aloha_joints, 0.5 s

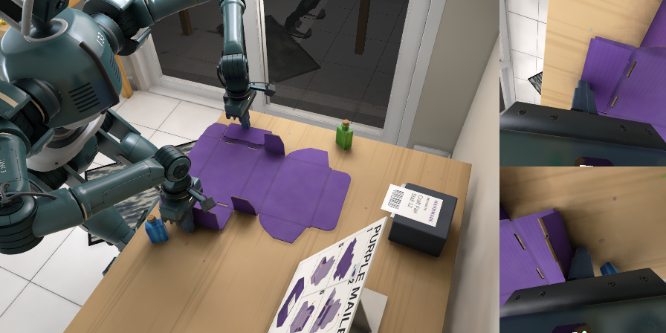R joints 97 44 -107 108 -92 81 -116, 434 -194 13, 1 -8 -100, 0 -100 8, 0. L joints 102 39 -112 109 -88 77 -112, 430 171 18, 2 8 -100, 1 -100 -8, 0. Torso joints 250. Base. Camera 854 -636 852, -31 59 -74, 92 38 -9
[1.776, 0.688, -1.958, 1.898, -1.544, 1.348, -1.953, 0.00, 1.689, 0.765, -1.867, 1.889, -1.599, 1.410, -2.027, 0.00, 0.250, 0.000, 0.000, 0.000]

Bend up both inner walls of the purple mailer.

[1.757, 0.655, -1.954, 1.878, -1.544, 1.335, -1.940, 0.00, 1.681, 0.729, -1.860, 1.874, -1.593, 1.408, -2.008, 0.00, 0.249, 0.000, 0.000, 0.000]
